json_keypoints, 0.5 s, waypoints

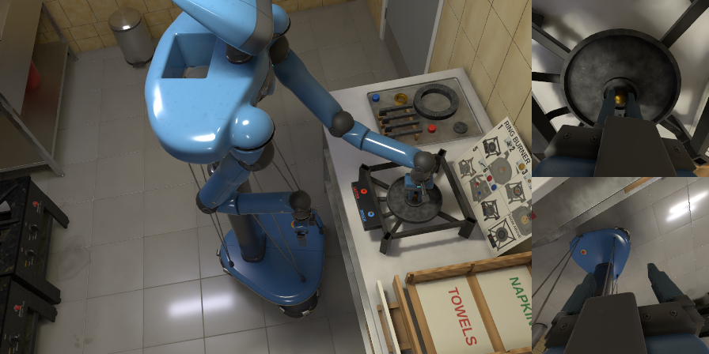R 194 -216 73, 0 0 -100, 0 -100 0, 94. L 599 -54 93, 0 -1 -100, 100 -2 0, 21. Base. Camera 352 -1021 1716, -17 53 -83, 98 12 -12
{"right": {"points": [194.0, -216.1, 193.4, 194.0, -158.6, 73.6, 193.9, -272.6, 73.1]}, "left": {"points": [599.1, -53.0, 213.0, 619.1, -54.3, 92.9, 578.5, -53.4, 93.0]}, "base": [0.0, 0.0, 0.000]}

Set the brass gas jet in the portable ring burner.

{"right": {"points": [194.3, -215.6, 193.4, 194.3, -158.2, 73.6, 194.2, -272.2, 73.2]}, "left": {"points": [600.2, -52.0, 212.5, 603.0, -62.0, 92.6, 595.5, -43.3, 92.5]}, "base": [-0.1, 0.1, 0.000]}
